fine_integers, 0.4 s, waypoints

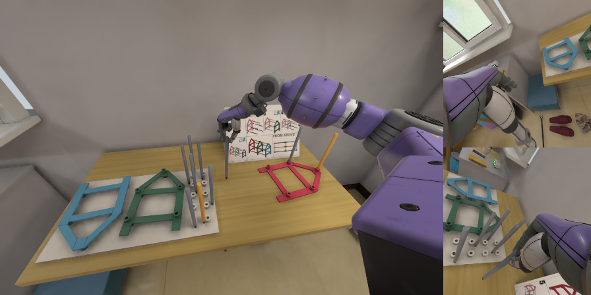R 511 -325 269, 3 2 -100, 84 54 4, 1, tips 15 36 124, 16 59 125, 6 44 66, -10 41 58. L 295 456 366, 0 0 -100, -100 0 0, 96, tips 15 12 123, 21 -106 124, 4 -106 125, -13 -107 122. Base. Head -34 38. Camera 139 -49 592, 65 -44 -62, -56 -83 0
51109,-32496,26928,14964,27392,537,72,1460,3582,12418,1626,5898,12521,633,4409,6618,-993,4121,5798,29479,45589,36607,22198,-22228,66,9600,1502,1201,12308,2111,-10567,12423,398,-10621,12530,-1256,-10690,12154,0,0,0,-5929,6626

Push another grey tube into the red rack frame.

44935,-40918,26940,17875,25548,506,0,1583,4754,12048,1767,4780,12131,635,4459,6303,-993,4234,5613,29509,45624,36579,22201,-22227,57,9600,1502,1201,12308,2111,-10567,12423,398,-10621,12530,-1256,-10690,12154,-1,-16,0,-5928,6625
